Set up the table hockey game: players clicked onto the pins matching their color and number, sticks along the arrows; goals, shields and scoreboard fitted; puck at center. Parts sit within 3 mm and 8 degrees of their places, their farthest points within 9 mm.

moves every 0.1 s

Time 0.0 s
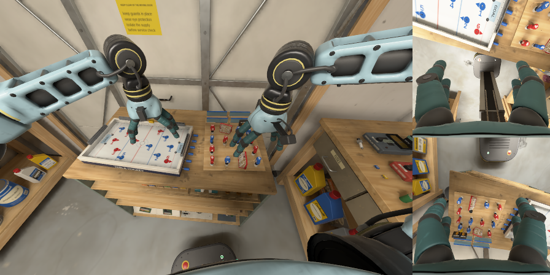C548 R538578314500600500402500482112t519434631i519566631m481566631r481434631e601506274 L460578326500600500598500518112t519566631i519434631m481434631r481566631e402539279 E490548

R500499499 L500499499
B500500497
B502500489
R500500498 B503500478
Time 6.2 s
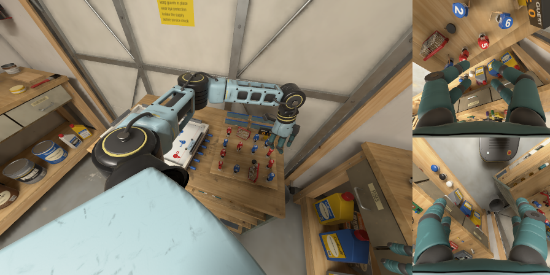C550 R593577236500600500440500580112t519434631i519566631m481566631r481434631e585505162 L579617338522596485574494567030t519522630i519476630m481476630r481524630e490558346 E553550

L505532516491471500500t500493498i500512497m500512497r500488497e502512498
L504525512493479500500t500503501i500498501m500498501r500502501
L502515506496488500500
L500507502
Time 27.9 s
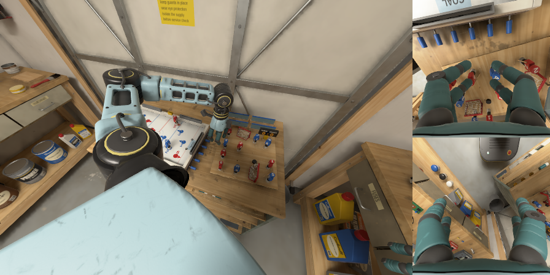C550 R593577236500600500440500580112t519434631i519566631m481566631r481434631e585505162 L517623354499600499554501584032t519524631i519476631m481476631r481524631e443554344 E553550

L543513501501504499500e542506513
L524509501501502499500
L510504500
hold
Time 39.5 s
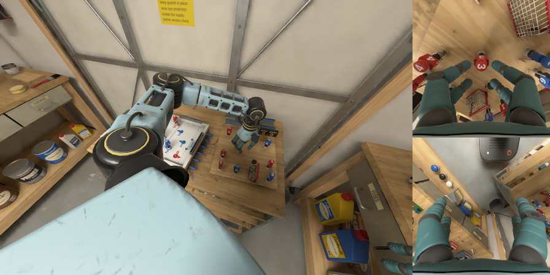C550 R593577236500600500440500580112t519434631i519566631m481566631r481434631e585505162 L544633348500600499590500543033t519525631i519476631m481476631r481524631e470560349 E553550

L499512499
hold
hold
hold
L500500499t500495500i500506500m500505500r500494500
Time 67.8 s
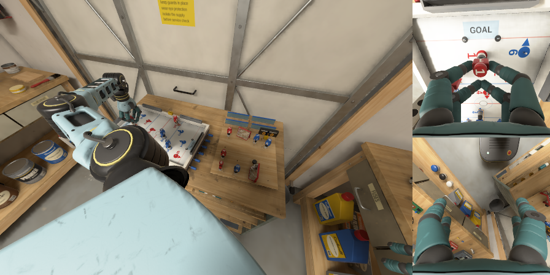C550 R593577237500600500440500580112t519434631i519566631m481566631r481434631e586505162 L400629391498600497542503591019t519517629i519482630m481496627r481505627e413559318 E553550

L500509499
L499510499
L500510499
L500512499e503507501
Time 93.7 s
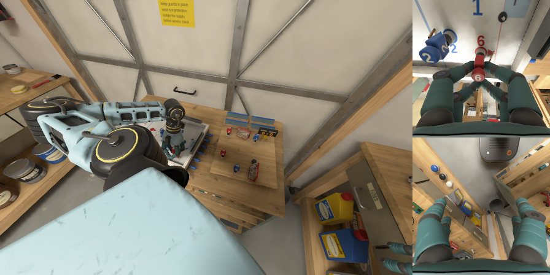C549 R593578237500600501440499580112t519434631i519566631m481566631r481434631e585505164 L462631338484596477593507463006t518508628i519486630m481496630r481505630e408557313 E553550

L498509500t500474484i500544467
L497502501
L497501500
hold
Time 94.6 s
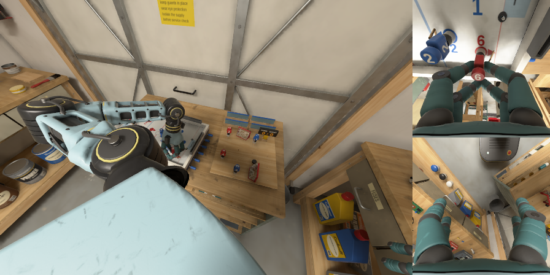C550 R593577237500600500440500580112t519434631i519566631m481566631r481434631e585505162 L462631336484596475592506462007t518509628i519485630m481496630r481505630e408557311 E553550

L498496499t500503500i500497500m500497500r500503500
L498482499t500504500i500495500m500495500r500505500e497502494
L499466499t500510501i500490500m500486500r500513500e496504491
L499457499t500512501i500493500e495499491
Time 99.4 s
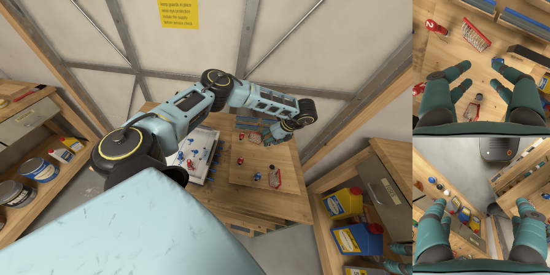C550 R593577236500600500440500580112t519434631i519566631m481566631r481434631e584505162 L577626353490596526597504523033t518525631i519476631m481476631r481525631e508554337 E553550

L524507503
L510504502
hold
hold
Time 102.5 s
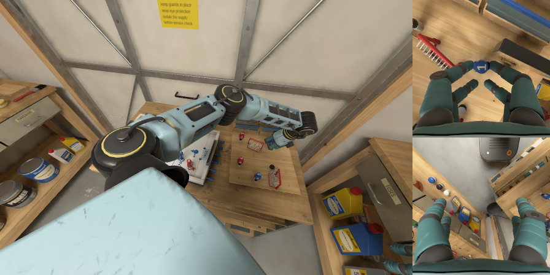C550 R593577236500600500440500580112t519434631i519566631m481566631r481434631e585505162 L583637354493595530597499525023t518520631i519481631m481486629r481514629e514560332 E553550

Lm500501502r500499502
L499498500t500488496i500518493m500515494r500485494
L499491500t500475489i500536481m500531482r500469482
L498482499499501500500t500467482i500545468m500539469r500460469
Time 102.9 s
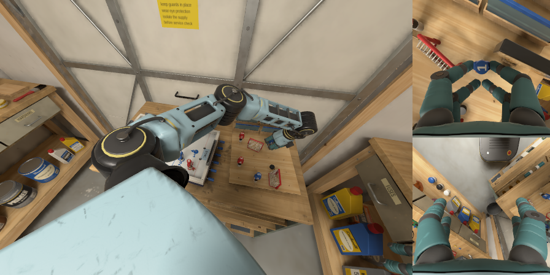C550 R593577236500600500440500580112t519434631i519566631m481566631r481434631e585505162 L583636354493595530597500525020t518519630i519482631m481494627r481506627e514560332 E553550

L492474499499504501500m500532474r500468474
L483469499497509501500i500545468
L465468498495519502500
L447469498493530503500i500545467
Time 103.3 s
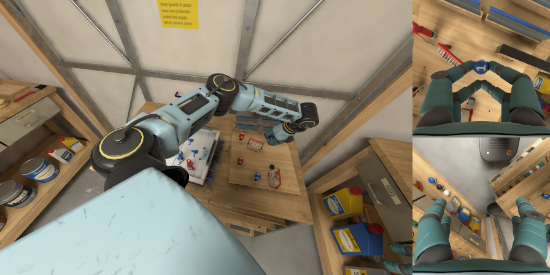C550 R592577236500600500440500580112t519434631i519566631m481566631r481434631e584505162 L580628354494596529598501519019t518517630i519483631m481495627r481505627e507554338 E553550

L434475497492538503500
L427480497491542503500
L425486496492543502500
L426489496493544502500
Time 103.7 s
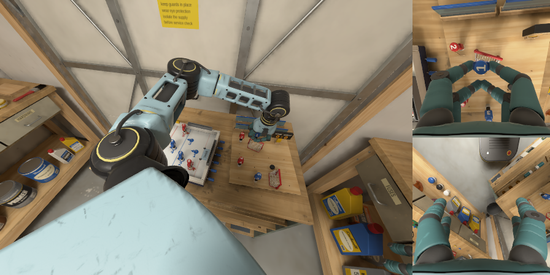C550 R593577236500600500440500580112t519434631i519566631m481566631r481434631e585505162 L556620353503598520595503470019t518517630i519483631m481495627r481505627e479549349 E553550

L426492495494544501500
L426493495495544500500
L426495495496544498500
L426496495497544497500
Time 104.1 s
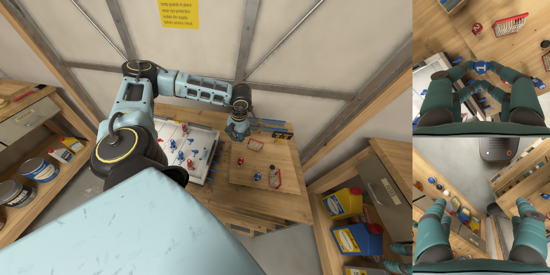C550 R593577236500600500440500580112t519434631i519566631m481566631r481434631e585505162 L531617351512599511568499426019t518517630i519483631m481495627r481505627e449550346 E553550

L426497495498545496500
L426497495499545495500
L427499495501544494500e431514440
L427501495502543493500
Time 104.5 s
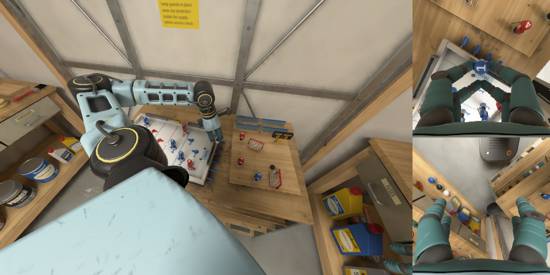C550 R593577236500600500440500580112t519434631i519566631m481566631r481434631e585505162 L510616350520598502528496404019t518517630i519483631m481495627r481505627e422554330 E553550

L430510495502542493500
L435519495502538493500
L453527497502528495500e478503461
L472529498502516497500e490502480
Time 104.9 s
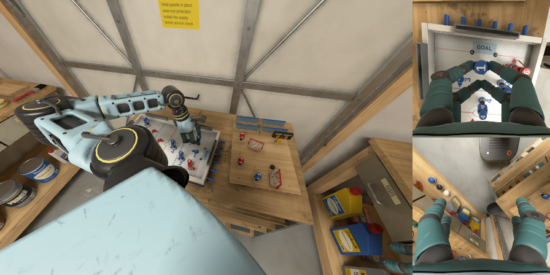C550 R593577237500600500440500580112t519434631i519566631m481566631r481434631e586505163 L486621348529595492477499403019t518517630i519483631m481495627r481505627e408557310 E553550

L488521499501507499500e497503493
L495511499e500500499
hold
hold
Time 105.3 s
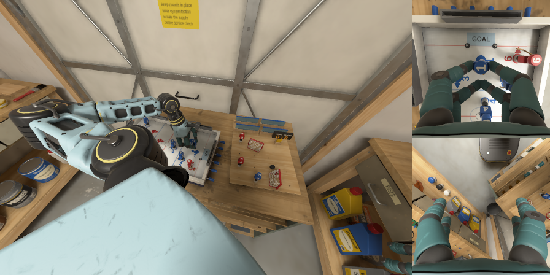C550 R593577237500600500440500580112t519434631i519566631m481566631r481434631e586505162 L483627348529595491471500404019t518517630i519483631m481495627r481505627e407557308 E553550

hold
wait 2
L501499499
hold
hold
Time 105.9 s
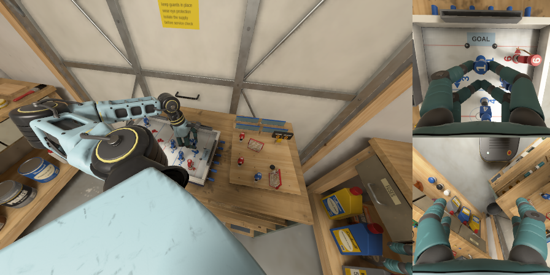C550 R593577237500600500440500580112t519434631i519566631m481566631r481434631e586505162 L483627348529595491471500404019t518517630i519483631m481495627r481505627e407557308 E553550

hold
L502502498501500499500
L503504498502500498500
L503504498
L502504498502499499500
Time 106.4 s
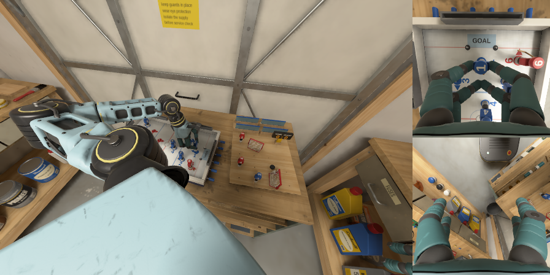C550 R593577237500600500440500580112t519434631i519566631m481566631r481434631e586505162 L484628348531595492471501404019t518517630i519483631m481495627r481505627e407557308 E553550

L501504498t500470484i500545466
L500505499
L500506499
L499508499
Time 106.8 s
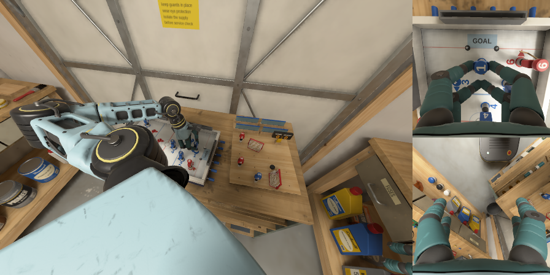C550 R593577237500600500440500580112t519434631i519566631m481566631r481434631e586505162 L484630348531595494472502404019t518518630i519483631m481495627r481505627e407557309 E553550

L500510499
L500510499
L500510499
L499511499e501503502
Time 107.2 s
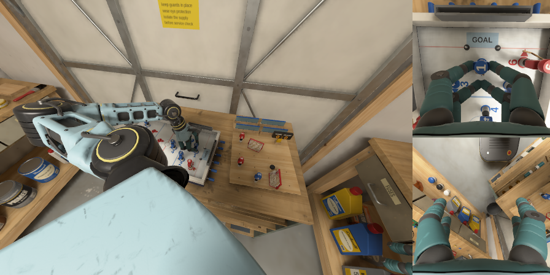C550 R593577237500600500440500580112t519434631i519566631m481566631r481434631e586505163 L484633348531595494472503404019t518517630i519483630m481495627r481505627e408557310 E553550

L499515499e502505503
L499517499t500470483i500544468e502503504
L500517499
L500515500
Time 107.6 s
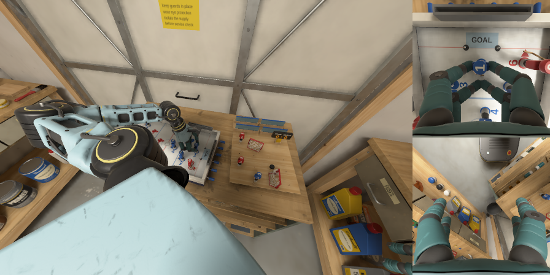C549 R593578237500600500440500580112t519434631i519566631m481566631r481434631e586505164 L484634349533594494472504404018t519516628i519481630m481495627r481505627e408558311 E553550

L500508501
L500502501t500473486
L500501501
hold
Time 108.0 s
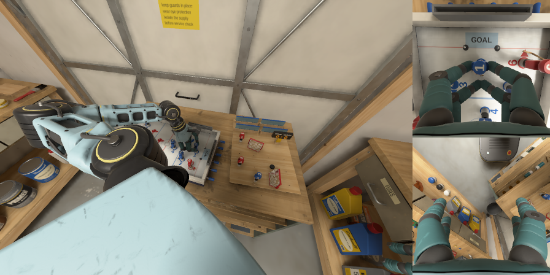C550 R593577237500600500440500580112t519434631i519566631m481566631r481434631e586505163 L484633348532594494472503404019t519516628i519481630m481495627r481505627e407558309 E553550

hold
hold
L500501500t500478490i500537480m500525483r500475483
L500500500t500492497i500514495m500509495r500491495
L501499500t500501500i500499500m500499500r500501500
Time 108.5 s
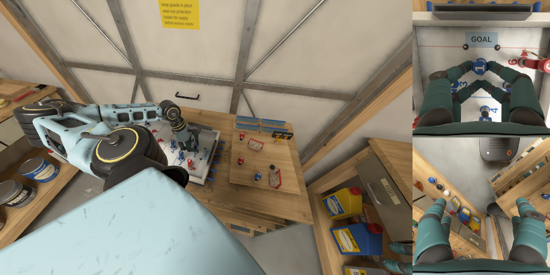C550 R593577237500600500440500580112t519434631i519566631m481566631r481434631e586505163 L484633348531595494472503404019t519516629i519481630m481495627r481505627e408557309 E553550

L501497500t500503500i500497500m500497500r500503500
L501487499t500504500i500496500m500496500r500504500
L503475498499499500500e498502495
L513461492496492502500i500499500e501500502
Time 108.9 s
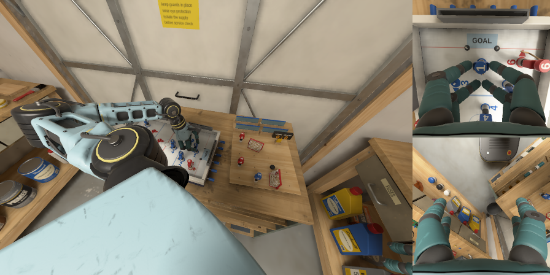C550 R593577237500600500440500580112t519434631i519566631m481566631r481434631e586505162 L484631348531595493472502404027t519520629i519478630m481492627r481508627e407557308 E553550

L525454484493484505500t500501501m500491502r500509502e507500514
L540460475489474509500m500489503r500511503e518497534
L551472470486467511500t500502502i500499501m500488503r500512503
L558486466484463513500t500502501m500491502r500509502
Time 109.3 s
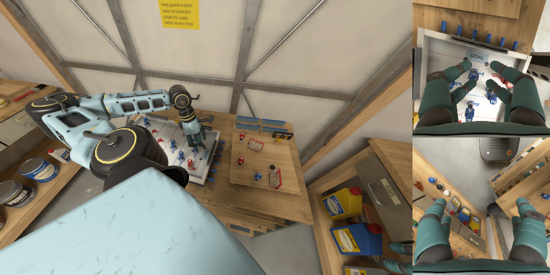C550 R593577237500600500440500580112t519434631i519566631m481566631r481434631e586505163 L496616342525596490498490400029t519522630i519477630m481482630r481518630e412557318 E553550

L560496465485461513500t500502501
L560502465486460514500m500496501r500504501
L560506464487460514500
L560507463488460515500
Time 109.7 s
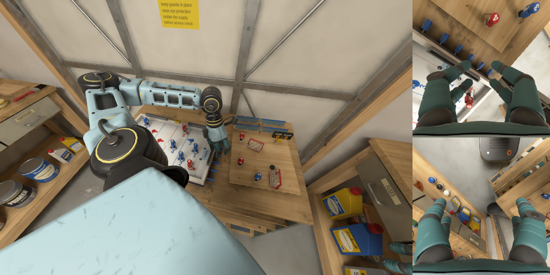C550 R593577237500600500440500580112t519434631i519566631m481566631r481434631e585505162 L516616330514597483545478413032t519524631i519476631m481476631r481524631e432552338 E553550

L560509463489460516500
Re500500501 L560511464490460517500e588492526
L560512465492461517500
L559513466493462518500
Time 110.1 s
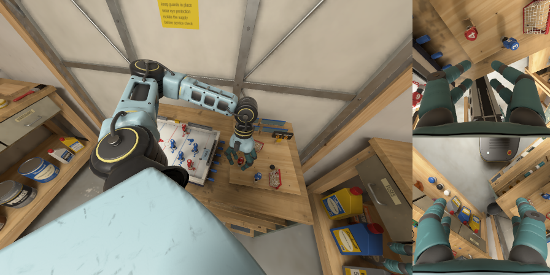C550 R593577236500600500440500580112t519434631i519566631m481566631r481434631e585505162 L536619318504597476583483446032t519524631i519476631m481476631r481524631e461550349 E553550

L556514467494463517500
L546514472496469514500
L534513479498477510500
L519509488499487505500
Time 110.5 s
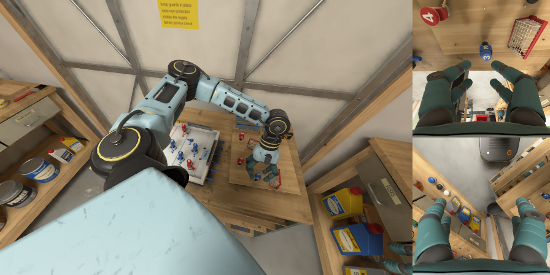C550 R593577236500600500440500580112t519434631i519566631m481566631r481434631e584505162 L551623309496596471598497478032t519524631i519476631m481476631r481524631e484551348 E553550

L508505495499494502500
L501501499
hold
hold
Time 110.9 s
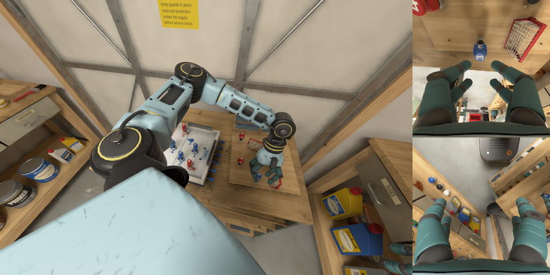C550 R593577236500600500440500580112t519434631i519566631m481566631r481434631e585505162 L555625307495595469599500486032t519524631i519476631m481476631r481524631e487552347 E553550

hold
hold
hold
L498500500
L498500501
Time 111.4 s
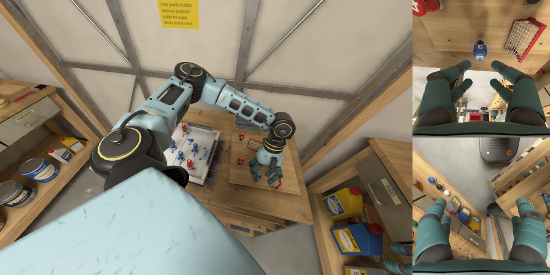C550 R593577236500600500440500580112t519434631i519566631m481566631r481434631e585505162 L555625307496595469599500486032t519524631i519476631m481476631r481524631e487552347 E553550

hold
L499500500
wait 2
L498511500500502500500
L498521501500504500500
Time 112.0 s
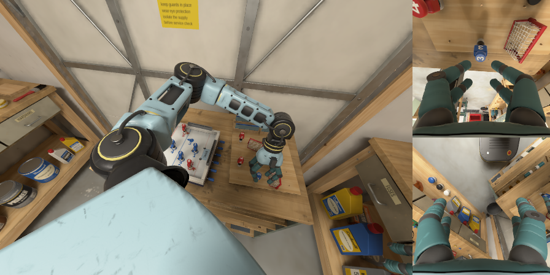C550 R593577236500600500440500580112t519434631i519566631m481566631r481434631e585505162 L555625308496595469599500486032t519524631i519476631m481476631r481524631e487552347 E553550

L498525501
L499520501
L498512500
hold
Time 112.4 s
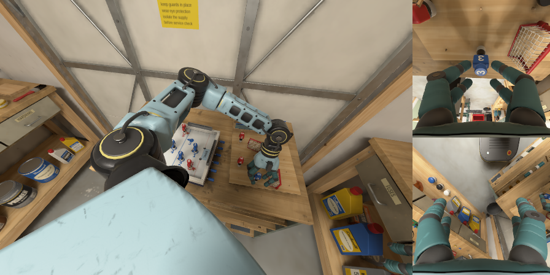C550 R593577236500600500440500580112t519434631i519566631m481566631r481434631e585505162 L554633308494595469598500482032t519524631i519476631m481476631r481524631e488556347 E553550

hold
hold
hold
L500500500t500495500i500507500m500506500r500494500
L500501500t500496500i500505499m500504499r500496499
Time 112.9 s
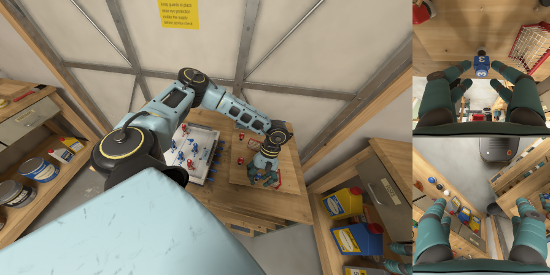C550 R593577236500600500440500580112t519434631i519566631m481566631r481434631e585505162 L554634308494595469598500483031t519523631i519477631m481476631r481524631e488556347 E553550

Lt500487496i500521493m500520493r500480493
L499501499t500496500i500506500m500505500r500495500
L499501499t500501500i500499500
L499501499t500502501m500498503r500502503
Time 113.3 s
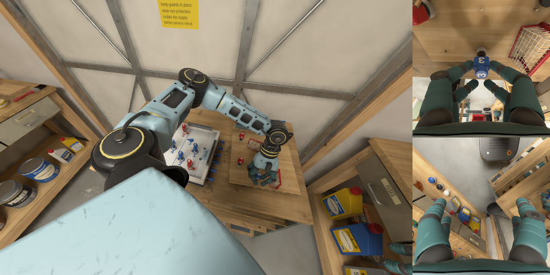C550 R593577236500600500440500580112t519434631i519566631m481566631r481434631e585505162 L554634308495595469598500483023t519520631i519481631m481486629r481514629e488556347 E553550

Lt500493498i500512496m500507498r500493498
L499499499t500480492i500531485m500526486r500474486
L499491499t500470484i500543472m500538472r500462472
L499482500t500469482i500544468m500533473r500467473e499489501
